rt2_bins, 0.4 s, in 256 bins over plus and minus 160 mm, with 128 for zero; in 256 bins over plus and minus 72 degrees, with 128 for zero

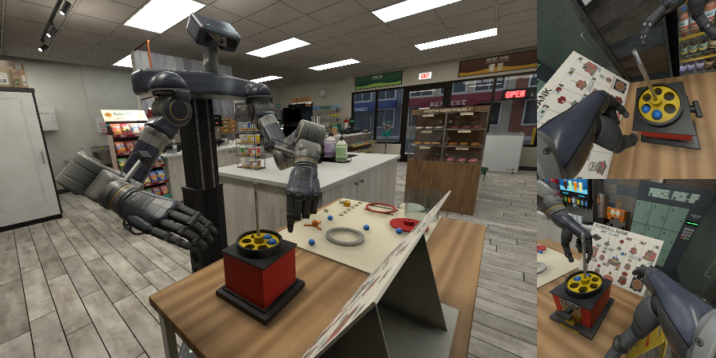R 455 -397 1091, 17 50 -85, 96 11 26, 96, tips 15 -33 110, 21 126 110, 4 127 112, -12 127 108, -30 122 87. L 553 -183 1078, -11 -7 -99, -54 84 0, 20, tips 15 -22 125, 15 -72 126, 6 -43 74, -10 -40 66, -21 -39 60. Base. Camera 895 -628 1314, -66 72 -22, 74 67 -4

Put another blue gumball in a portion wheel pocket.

0 128 128 128 128 128 128 0 128 128 128 128 128 128 128 128 128 128 128 128 128 128 128 146 198 114 128 128 146 200 128 128 128 128 128 128 128 128 128 128 128 128 128 128 128 128 128 128
